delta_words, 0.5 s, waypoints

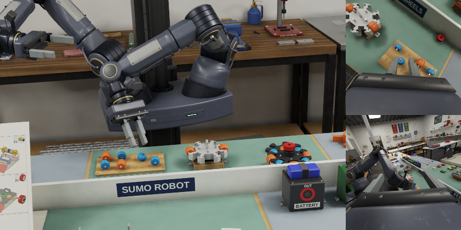R -350 378 1547, 96 7 -28, -29 10 -95, 110. L -137 649 1448, 31 78 -54, -80 -9 -59, 28. Base. Camera 717, -2 37 93, 100 5 0

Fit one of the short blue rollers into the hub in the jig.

R right 0 tipaway 0 L left 6 down 13 near 3 tipaway 12 ccw 36 tipleft 9 open 7 B500500500
